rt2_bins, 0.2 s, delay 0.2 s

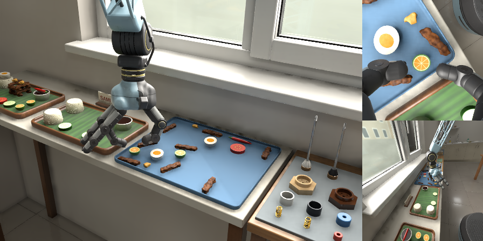R 629 -209 836, -16 -7 -99, -70 71 6, 39, tips 0 -33 158, 30 125 157, 0 30 160, -30 125 157. Camera -68 -688 1336, 80 39 -45, 45 -89 2

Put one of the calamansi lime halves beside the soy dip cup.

0 128 128 122 128 128 128 211 128 128 128 128 128 128 128 126 128 128 128 128
